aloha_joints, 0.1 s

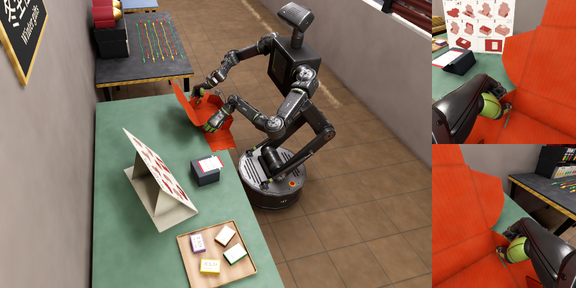R joints 47 36 -63 109 14 -84 118, 549 -141 57, 37 37 -85, 69 -73 -2, 9, tips 19 36 124, 20 64 128, 4 56 123, -12 49 121, -28 53 109. L joints 62 38 -82 110 20 -81 132, 544 116 62, 37 -40 -84, -70 -71 3, 7, tips 18 -36 124, 21 -62 127, 4 -54 125, -12 -49 121, -28 -53 109. Torso joints 380. Base. Camera 867 1430 1198, -21 -70 -68, -97 25 3
[1.082, 0.663, -1.427, 1.917, 0.350, -1.413, 2.307, 0.07, 0.018, -0.036, 0.124, 0.021, -0.062, 0.127, 0.004, -0.054, 0.125, -0.012, -0.049, 0.121, -0.028, -0.053, 0.109, 0.826, 0.636, -1.100, 1.899, 0.243, -1.468, 2.063, 0.09, 0.019, 0.036, 0.124, 0.020, 0.064, 0.128, 0.004, 0.056, 0.123, -0.012, 0.049, 0.121, -0.028, 0.053, 0.109, 0.380, 0.000, 0.000, 0.000]

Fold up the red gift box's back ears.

[1.107, 0.771, -1.427, 1.894, 0.430, -1.164, 2.166, 0.32, 0.016, -0.024, 0.124, 0.021, -0.074, 0.125, 0.004, -0.067, 0.125, -0.013, -0.066, 0.122, -0.028, -0.071, 0.109, 0.836, 0.736, -1.068, 1.869, 0.381, -1.246, 1.920, 0.33, 0.016, 0.024, 0.124, 0.020, 0.073, 0.126, 0.004, 0.069, 0.124, -0.013, 0.064, 0.122, -0.028, 0.069, 0.109, 0.380, 0.000, 0.000, 0.000]
